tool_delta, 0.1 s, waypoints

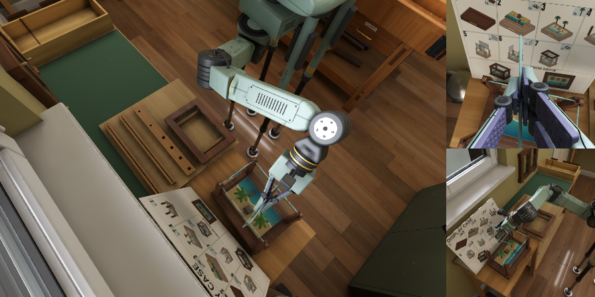R 140 595 111, -41 77 -49, -77 -1 64, 2. Base. Camera 894, 6 91 40, 100 -7 0

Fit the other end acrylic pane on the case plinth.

R488425496488501516498 B500500500
